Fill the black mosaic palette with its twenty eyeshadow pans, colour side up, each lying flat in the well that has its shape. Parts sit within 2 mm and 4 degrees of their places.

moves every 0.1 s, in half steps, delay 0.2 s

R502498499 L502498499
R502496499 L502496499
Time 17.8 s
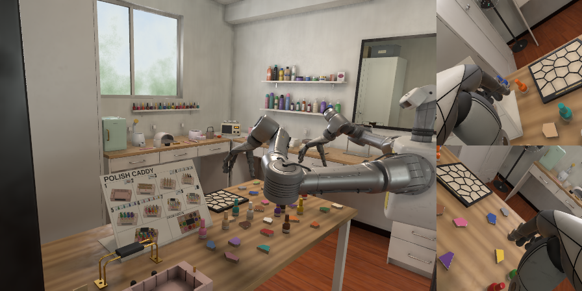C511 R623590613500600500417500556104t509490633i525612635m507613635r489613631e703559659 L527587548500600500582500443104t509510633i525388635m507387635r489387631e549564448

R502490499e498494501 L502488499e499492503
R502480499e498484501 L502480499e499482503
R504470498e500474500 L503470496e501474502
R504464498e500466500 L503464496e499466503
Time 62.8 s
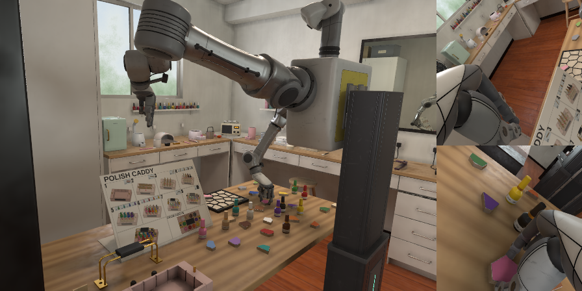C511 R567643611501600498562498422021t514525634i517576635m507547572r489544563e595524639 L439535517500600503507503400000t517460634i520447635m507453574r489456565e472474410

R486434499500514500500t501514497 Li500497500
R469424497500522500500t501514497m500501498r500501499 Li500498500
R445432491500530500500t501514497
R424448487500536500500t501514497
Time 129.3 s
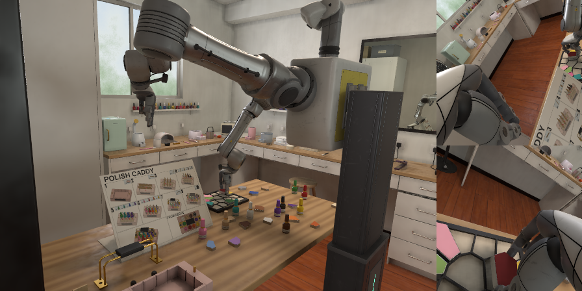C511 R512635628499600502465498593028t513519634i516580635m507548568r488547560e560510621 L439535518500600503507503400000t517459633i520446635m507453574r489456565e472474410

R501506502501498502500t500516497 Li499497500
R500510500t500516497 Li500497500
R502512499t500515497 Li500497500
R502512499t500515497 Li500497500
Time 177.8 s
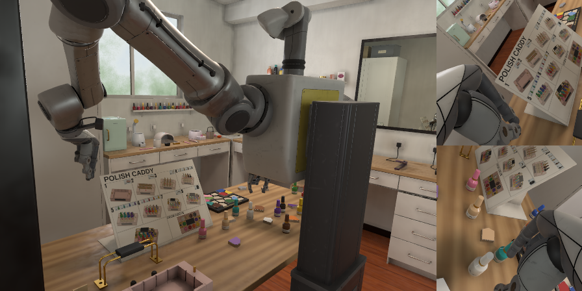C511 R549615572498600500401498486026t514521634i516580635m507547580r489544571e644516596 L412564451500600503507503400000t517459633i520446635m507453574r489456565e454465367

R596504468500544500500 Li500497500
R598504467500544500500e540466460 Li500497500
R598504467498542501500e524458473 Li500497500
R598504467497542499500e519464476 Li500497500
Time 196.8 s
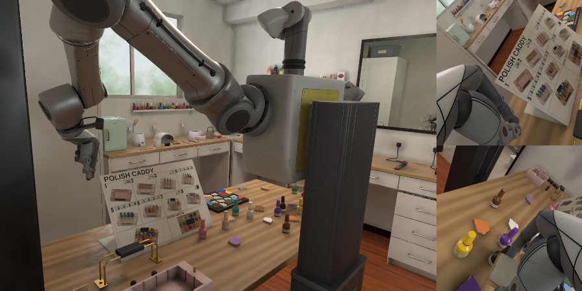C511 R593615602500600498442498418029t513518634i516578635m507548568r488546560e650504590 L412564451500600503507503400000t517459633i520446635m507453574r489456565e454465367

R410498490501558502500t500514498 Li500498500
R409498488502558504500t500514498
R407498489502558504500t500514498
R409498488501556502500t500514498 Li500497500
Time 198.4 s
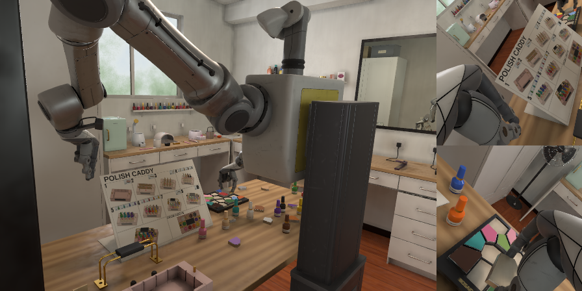C511 R513625597498600500417498556029t513518634i516578636m507548568r488546560e601519612 L412565451500600503507503400000t517459633i520446635m507453574r489456565e454465367

R498534496501510502500t500515498
R501512497t500515498 Li500497500
R502502499t500514498 Li500497500
Rt500514498 Li500497500
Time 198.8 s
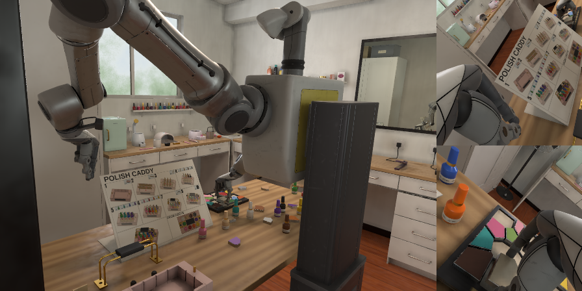C511 R510635596498600501424498565029t513518634i516578636m507548568r488546560e593531611 L412564451500600503507503400000t517459633i520446635m507453574r489456565e455465367

Rt500515498 Li500497500
Rt500515498 Li500497500
Rt500515498 Li499497500
R505498502t500514498 Li499497500
Rt500514498 Li500497500
Rt500515498 Li500498500
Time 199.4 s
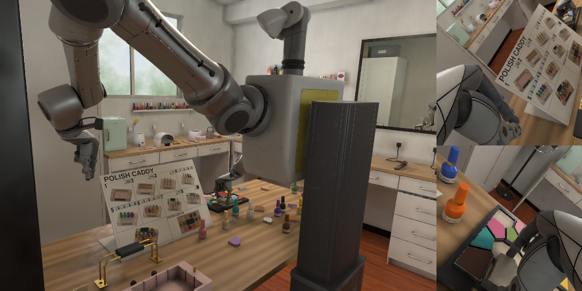C511 R510635596498600501424498565029t513518634i516578636m507548568r488546560e593531611 L412564451500600503507503400000t517459633i520446635m507453574r489456565e455465367

Rt500515498
Rt500515498
R502500499500502500500t500515498 Li500497500
R500504500500504500500t500514498 Li500497500
R500508500t500514498 Li500497500
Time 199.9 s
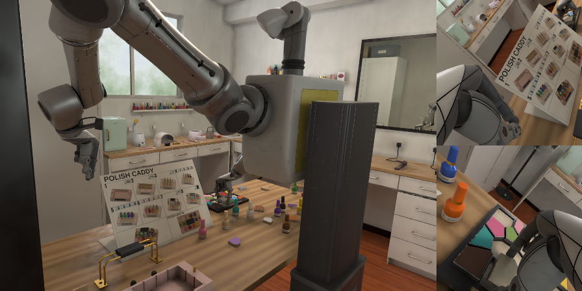C511 R510635597498600501424498565029t513518634i516578636m507548568r488546560e593531611 L412564451500600503507503400000t517459633i520446635m507453574r489456565e455465367

R500510500500502500500t500515498 Li500497500
R502512499t500515498 Li500497500
R502512499t500515498 Li500497500
R502510499t500515498 Li500497500
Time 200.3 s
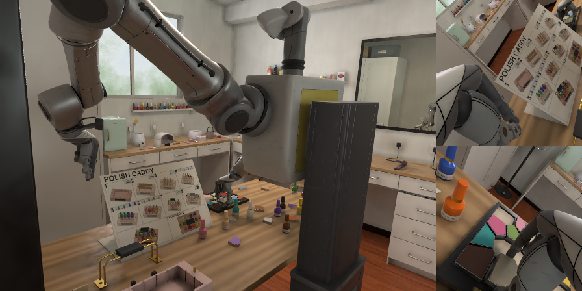C511 R510638597498600501425498566029t513518634i516578636m507548568r488546560e593533610 L412564451500600503507503400000t517459633i520446635m507453574r489456565e455465367

R502506499t500515498 Li500497500
R502504499t500509499i501491499 Li500497500
Rt500501500i500499500 Li500497500
Rt500499500i500501500 Li500497500
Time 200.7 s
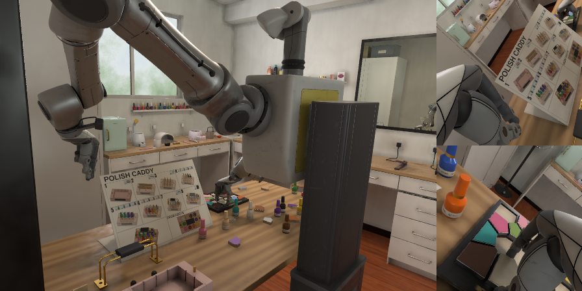C511 R510639597498600501425498566029t513518634i516578636m507548568r488546560e592535610 L412564451500600503507503400000t517459633i520446635m507453574r489456565e455465367

Li500497500
Rt500499500 Li500498500
Rt500498500i500501500
Rt499495500i500504500
Rt499493500i500508499m500499505r500498504
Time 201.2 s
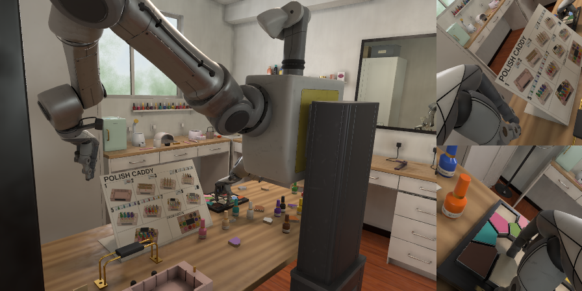C511 R510639597499600501425498566031t513517634i516580636m507548568r488546560e592535610 L412565451500600503507503400000t517459633i520446635m507453574r489456565e455465367

Ri500505499m500499506r500499506
Rt499494500i500502500m500500506r501499506 Li499497500
Rm500500507r501499506 Li499497500
Rm500500506r500499505 Li500497500
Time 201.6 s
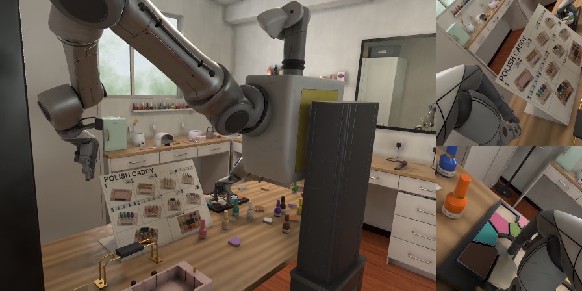C511 R510639597498600501425498566036t513514634i516587635m507547572r489545564e592535610 L412565451500600503507503400000t517459633i520446635m507453574r489456565e455465367

Li500497500
Rm500500502r500500502 Li500497500
Li500497500
R504494500 Li500497500
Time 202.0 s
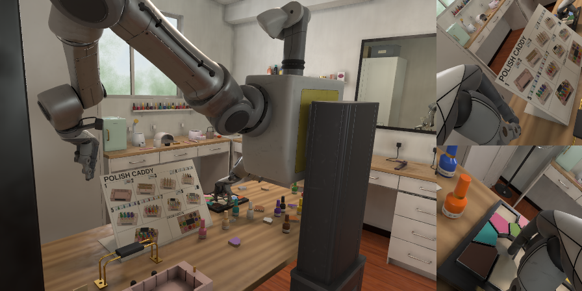C511 R510640597498600501425498566038t512513634i516586636m507547580r489544571e592535610 L412564451500600503507503400000t517459633i520446635m507453574r489456565e455465367

R504474500501496502500 Li500497500
R504450500501488502500t500502500i500497500e512456509 Li500497500
R513432500501474502500t501504500e525432512 Li500497500
R526428502500462500500e546422509 Li500497500
R543430504500450500500t501503500 Li500498500
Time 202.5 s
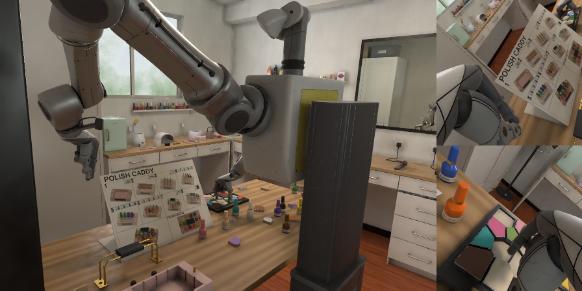C511 R510636597498600501424498565040t512510634i516586636m507547580r489544571e594530611 L412565451500600503507503400000t517459633i520446635m507453574r489456565e455465367

R557440505500442500500t500502500
R568456508498438501500t500502500
R573470508497436499500t501503500
R576484509497436499500t500503500i500495499m500500499r500500499
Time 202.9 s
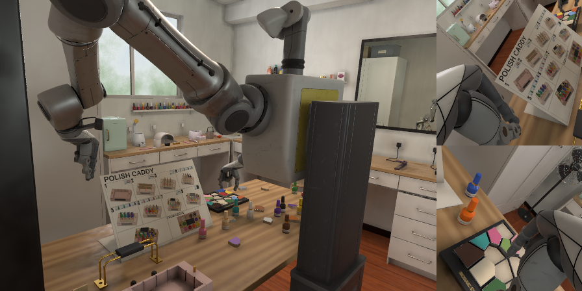C511 R518620597497600502405497532034t513515634i516584636m507547580r489544571e608514611 L412565451500600503507503400000t517459633i520446635m507453574r489456565e454465367

R575492507497434499500t500499500i500500499m500500501r500499500
R575498507497434499500t500501500i500501500m500500501 Li500497500
R573500508497434499500r500500501 Li500497500
R570500507499434498500 Li500497500
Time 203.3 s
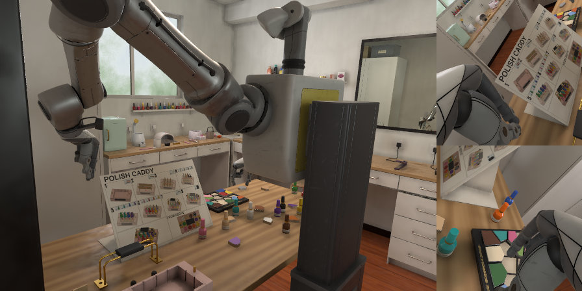C511 R533615598497600500401497484031t513517634i516581635m507547580r489544571e624509606 L412564451500600503507503400000t517459633i520446635m507453574r489456565e454465367

R567500507499434498500m500500499 Li499497500
R566498507497434499500 Li499497500
R566500507497434499500 Li500497500
R567500507499434498500 Li500497500
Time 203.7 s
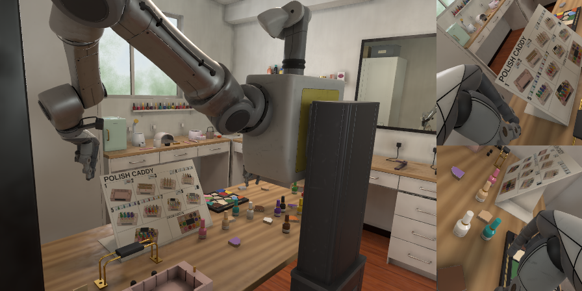C511 R548615599497600499421497439031t513518634i516584635m507547581r489543572e630509604 L412564451500600503507503400000t517459633i520446635m507453574r489456565e454465367

R567500507501434497500 Li500497500
R567500507501432497500 Li500497500
R566500505498432496500 Li500498500
R569500506498434496500
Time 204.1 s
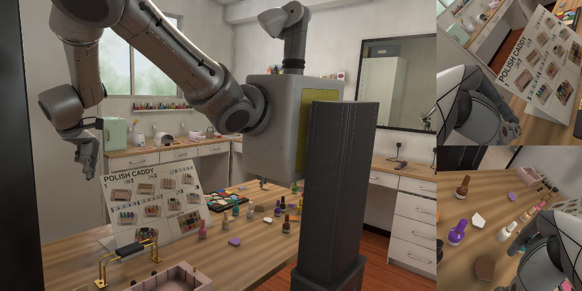C511 R563615600497600498459497409031t513518634i516583635m507547580r489543572e629509604 L412564451500600503507503400000t517459633i520446635m507453574r489456565e454465367

R572502506501434497500
R574504505501436497500 Li500497500
R574512505500436496500 Li500497500
R576524506500436496500 Li500497500
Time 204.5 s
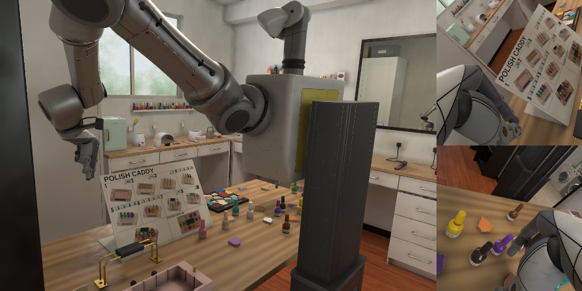C511 R578616601499600497508497400031t513518634i516583635m507547580r489543572e628508604 L412564451500600503507503400000t517459633i520446635m507453574r489456565e454465367

R572536506499440498500e485506506 Li500497500
R559550504499446498500e480516509 Li500497500
R543558504501454497500 Li500497500
R526558502501466497500 Li500497500
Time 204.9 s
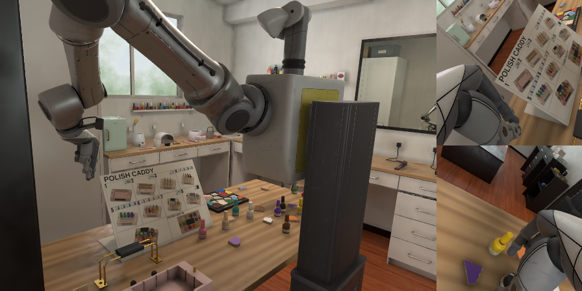C511 R594621602501600497552497415031t513518634i516583635m507547580r489543572e628508605 L412564451500600503507503400000t517459633i520446635m507453574r489456565e454465367

R511544499502478499500 Li500497500
R504522498502490499500 Li500497500
Li499497500
Li499497500
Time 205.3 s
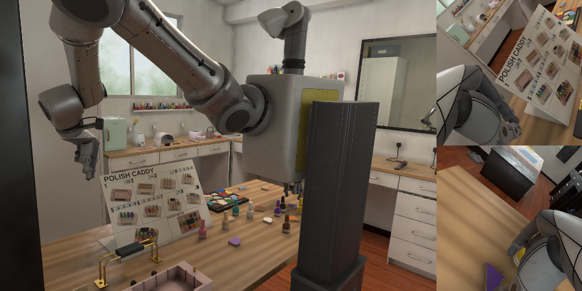C511 R600632603502600497573497431031t513518634i516583635m507547580r489543572e623514606 L412564451500600503507503400000t517459633i520446635m507453574r489456565e454465367

Li500498500
hold
hold
R500508500 Li500497500
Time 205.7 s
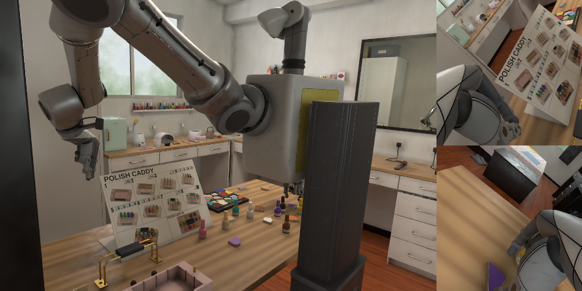C511 R600633603503600498573496432031t513518634i516583635m507547580r489543572e622515607 L412564451500600503507503400000t517459633i520446635m507453574r489456565e454465367

R499520498 Li500497500
R499530498501500502500 Li500497500
R497534499 Li500497500
R499530498 Li500497500
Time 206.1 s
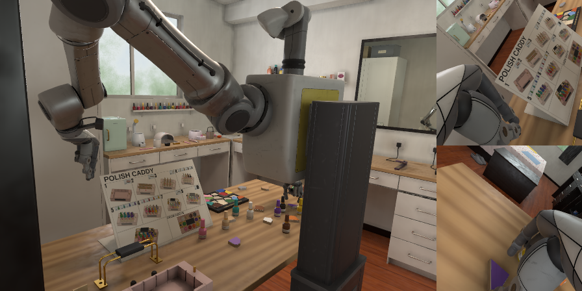C511 R600635603503600497573496432031t513518634i516583635m507547580r489543572e621517607 L412564451500600503507503400000t517459633i520446635m507453574r489456565e454465367

R502524499 Li499497500
R501514497 Li499497500
Li500497500
Li500498500
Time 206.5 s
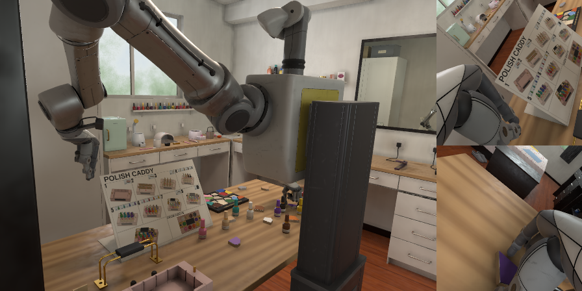C511 R599643603502600498573497432031t513518634i516583635m507547580r489543572e619522607 L412564451500600503507503400000t517459633i520446635m507453574r489456565e454465367

Ri500499500
Rt501504500i500495500
Li500497500
Ri500495500 Li500497500
Rt501503500i500495500 Li500497500
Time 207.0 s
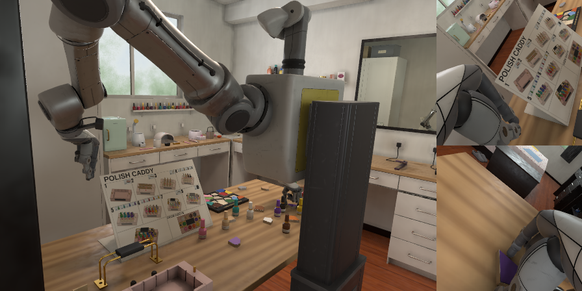C511 R599643603502600498573497432028t514520634i516581635m507547580r489543572e619522607 L412564451500600503507503400000t517459633i520446635m507453574r489456565e454465367

Rt501503500i500495500 Li500497500
Rt501503500i500495500 Li500497500
Rt500499500i500499500 Li500497500
Rt500504500i500495499r500500499 Li500497500
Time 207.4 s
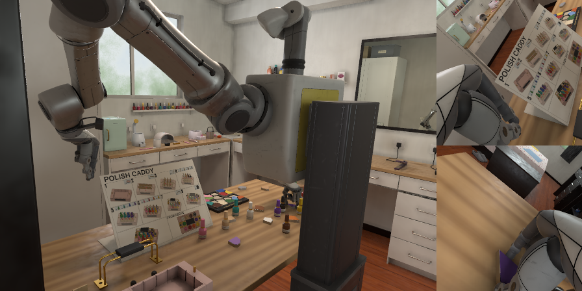C511 R599643603502600498573497432022t514523634i516576636m507547580r489543572e619522607 L412564451500600503507503400000t517459633i520446635m507453574r489456565e454465367

Rt501510498i501490497m500500497r500500497 Li500497500
Rt501515497i502486496 Li500497500
Rt501514497m500500496r500500497 Li500497500
Rt501515497i501487497m500500497r500500497 Li500497500
Rt501514497m500500497r500500497 Li500498500
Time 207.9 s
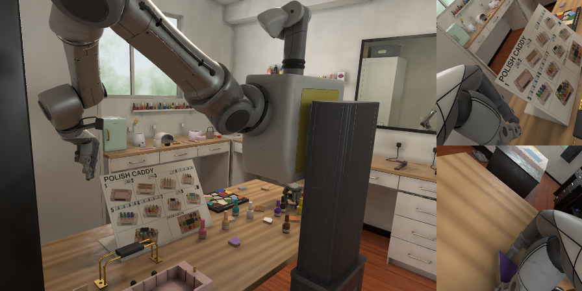C511 R599643603502600498573497432020t514524634i517574635m507547577r489544569e619522607 L412564451500600503507503400000t517459633i520446635m507453574r489456565e454465367

Rt501514497m500500497r500500497
R502498499t501514497m500500497r500501497
R500480500500504500500t501514497i502486497m500500497r500501497
R500458500500508500500t500514497m500500497r500501497
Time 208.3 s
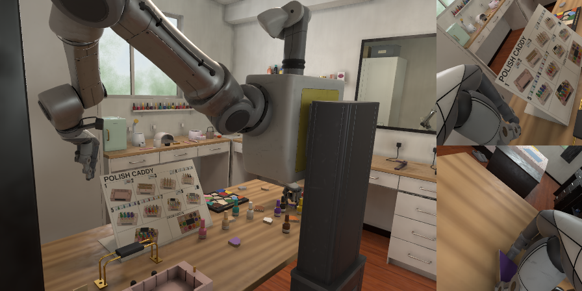C511 R599643603502600498573497432020t514524634i516574635m507547574r489544566e619522607 L412564451500600503507503400000t517459633i520446635m507453574r489456565e454465367

R489440501500518500500t500514498m500500497r500501497
R476430502500530500500t500514497m500501498
R455432506500540500500t500514497m500501498r500501499
R435444510500550500500t500514497m500501499r500501499
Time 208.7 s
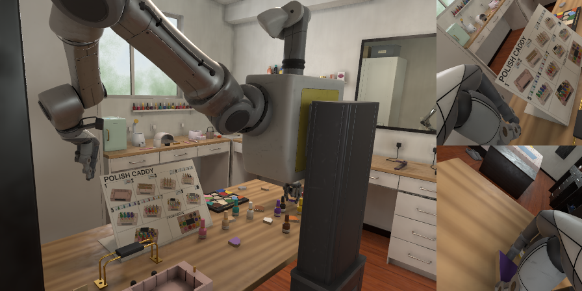C511 R598635603502600498568497427020t514524634i516574635m507547570r489545562e622517607 L412564451500600503507503400000t517459633i520446635m507453574r489456565e454465367

R421462514500556500500t500514497e483494507 Li499497500
R417478516498560501500t500514497 Li499497500
R417488516498562501500t500514497 Li500497500
R421494514501562502500t500514497 Li500497500
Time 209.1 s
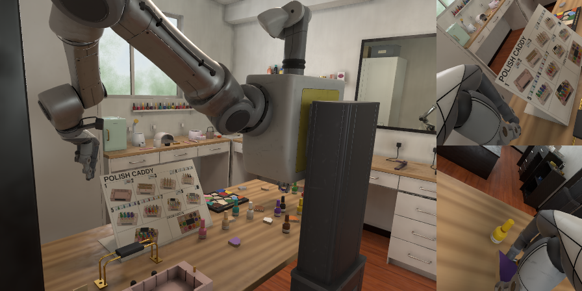C511 R585623606502600498538498408021t514524634i516574635m507548568r489546560e623512606 L412564451500600503507503400000t517459633i520446635m507453574r489456565e454465367

R424498512501564502500t500514497 Li500497500
R424498512501566502500t500514497 Li500497500
R424500512501564502500t500514497 Li500497500
R426500511501564502500t500514497 Li500497500
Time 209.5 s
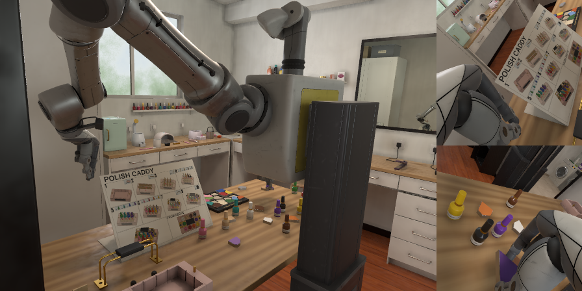C511 R568621610501600497492497400021t514524634i516574635m507548568r489546560e620515607 L412564451500600503507503400000t517459633i520446635m507453574r489456565e455465367

R427500512502566504500t500514497 Li500497500
R429500512502566504500t500514497 Li500497500
R431500511501566502500t500514497e500506500 Li500497500
R428498510502566504500t500514497e494502501 Li500497500e496502502
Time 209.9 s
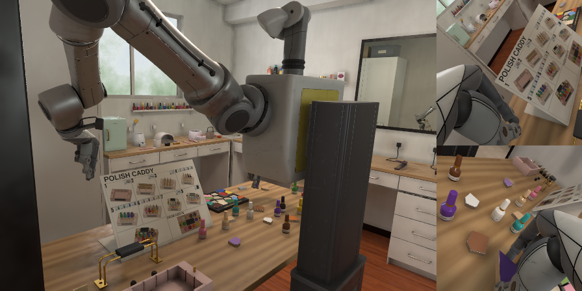C511 R551621613500600498447498416021t514524634i516574635m507548568r489546560e620518607 L412564451500600503507503400000t517459633i520446635m507453574r489456565e455465367

R426498511502566504500t500514497 Li500497500
R425498513502564504500t500514497 Li500498500
R424500512501564502500t499514497
R422498511501564502500t499514497
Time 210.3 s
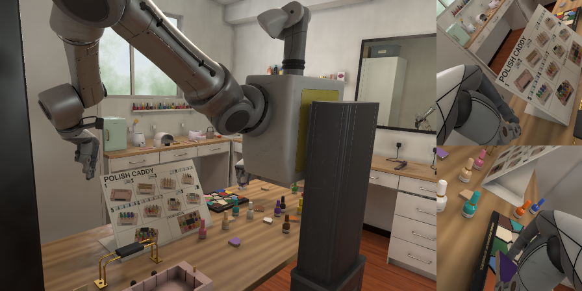C511 R536621616499600498413498451021t514524634i516574635m507548568r489546560e618518608 L412564451500600503507503400000t517459633i520446635m507453574r489456565e455465367

R420500512503564501500t499514497
R417502511503564501500t499514497
R415506512504562503500t499514497
R414514513504558503500t499514497
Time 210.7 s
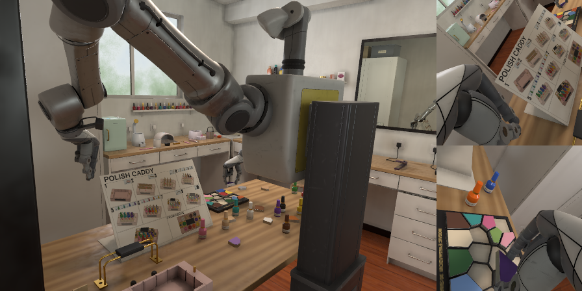C511 R519622620498600499400498497021t514524634i516574635m507548568r489546560e609517610 L412564451500600503507503400000t517459633i520446635m507453574r489456565e455465367

R420530512503552501500t499514497
R431544511502546499500t499514497
R454552507503536501500t499514497
R477550504504526500500t499514497 Li500497500
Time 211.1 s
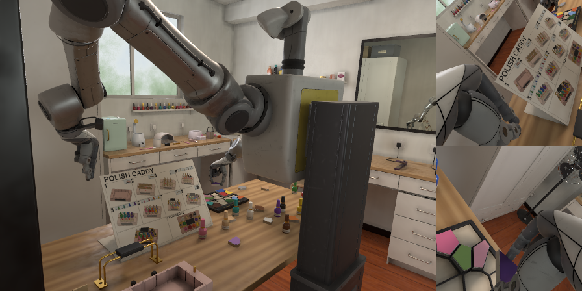C511 R500625624497600500408498539021t514524634i516574635m507548568r489546560e589516613 L412564451500600503507503400000t517459633i520446635m507453574r489456565e455465367

R493534499504514500500t499514497 Li500497500
R499512498503506501500t499514497 Li499497500
Rt499514497 Li499497500
Rt499514497 Li500497500
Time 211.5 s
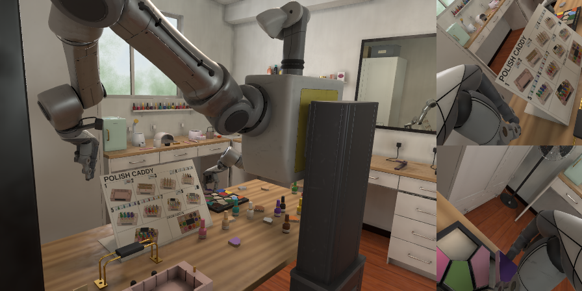C511 R493635625498600501417498556021t514524634i516574635m507548568r489546560e579524611 L412565451500600503507503400000t517459633i520446635m507453574r489456565e455464367

Rt499514497 Li500497500
R502502499t499514497 Li500497500
R500506500t499514497 Li500497500
R500508500t498514497 Li500497500
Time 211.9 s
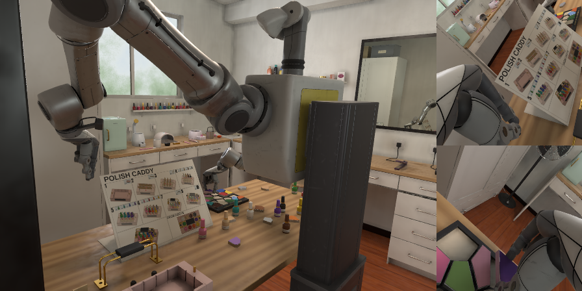C511 R493636625498600501418497557021t514524634i516574635m507548568r489546560e579525611 L412564451500600503507503400000t517459633i520446635m507453574r489456565e455465367

R502510499t498514497 Li500497500
R502512499t498514497 Li500497500
R502512499t498514497 Li500498500
R502508499t498514497
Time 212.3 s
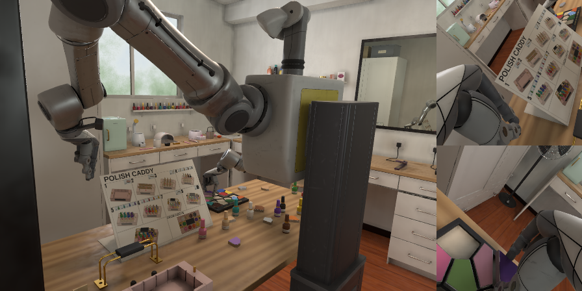C511 R493638625498600502418497557021t514524634i516574635m507548568r489546560e579527611 L412564451500600503507503400000t517459633i520446635m507453574r489456565e455465367

R502506499t499512497i502488497
Rt500505499i501495499 Li500497500
Rt500501500i500501500 Li500497500
Rt500499500 Li500497500
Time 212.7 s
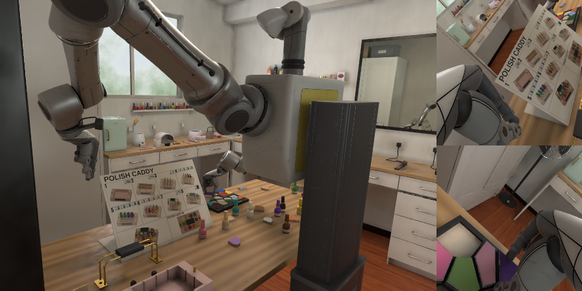C511 R493640625498600502418497557021t514524634i516573635m507548568r489546560e578529610 L412564451500600503507503400000t517459633i520446635m507453574r489456565e455465367

Ri500502500 Li500497500
Li500497500
Rt500499500i500504500 Li500497500
Rt500497500i500506501 Li499497500
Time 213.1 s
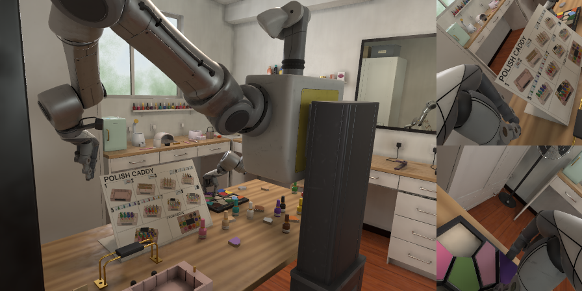C511 R493640625498600502418497557024t514521634i516574635m507548568r489546560e579529610 L412564451500600503507503400000t517459633i520446635m507453574r489456565e455465367

Rt500496500i500507501 Li499497500
Rt500498500 Li500497500
Rt500501500i499506500 Li500498500
Ri500501500m500499505r500498504
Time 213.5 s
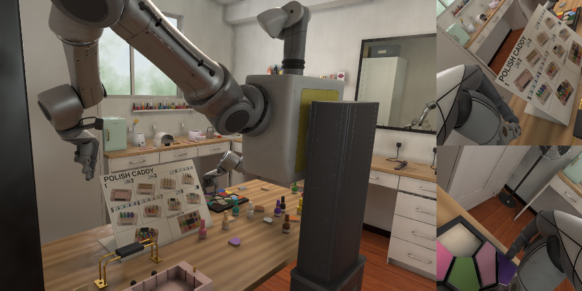C511 R493640625498600502418497557029t513518634i516579636m507548568r489546560e579529610 L412564451500600503507503400000t517459633i519446635m507453574r489456565e455465367

hold
Ri500499500m500499506r500499505 Li500497500
Rm500500504r500500504 Li500497500
R502496499 Li500497500
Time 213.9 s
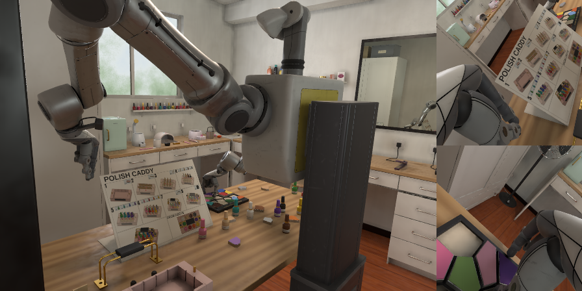C511 R493640625498600502418497557029t514520634i516582636m507547572r489544564e578529610 L412564451500600503507503400000t517459633i520446635m507453574r489456565e455465367

R502482499502498499500m500500501 Li500497500
R504462500t500499500i500501500m500500502r500499502e498462505 Li500497500
R516442509500496500500t499496500i500505500m500500503r500499503e512446509 Li500497500
R532430517500492500500t499495500m500500504r500499503e535434510 Li500497500
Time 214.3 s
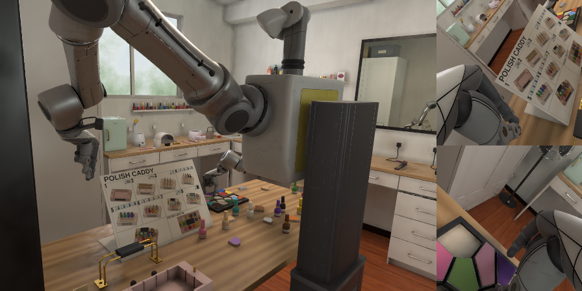C511 R493639625498600502417497556028t514520634i516581635m507547576r489544567e578528611 L412564451500600503507503400000t517459633i520446635m507453574r489456565e455465367

R554436528498490501500r500500502e559444509 Li500497500
R574452539498488501500e574460505 Li500497500
R587472546500486500500r500500501e587484500 Li500497500
R592486548500484500500e588500495 Li500498500
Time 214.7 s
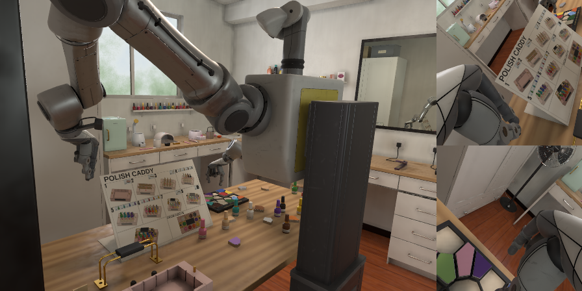C511 R501624629497600502414497551035t513515634i516586635m507547580r489543570e586515613 L412564451500600503507503400000t517459633i520446635m507453574r489456565e455464367

R591494550498482501500e590512490
R592498552497482499500
R596502550499482498500
R593498549500482500500
